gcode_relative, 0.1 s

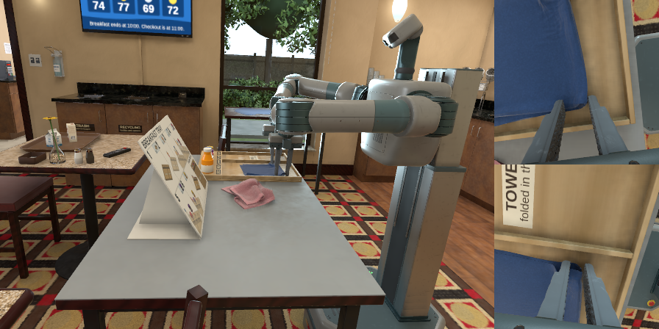R 448 -261 32, 0 12 -99, -100 0 0, 20. L 448 -97 32, 0 -12 -99, -100 0 0, 34. Base. Camera 705 1131 448, -9 -95 -30, -100 8 5

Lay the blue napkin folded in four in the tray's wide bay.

T1 G91 G1 X0.0 Y0.0 Z0.0 A0.0 B0.0 C0.0 S34.2
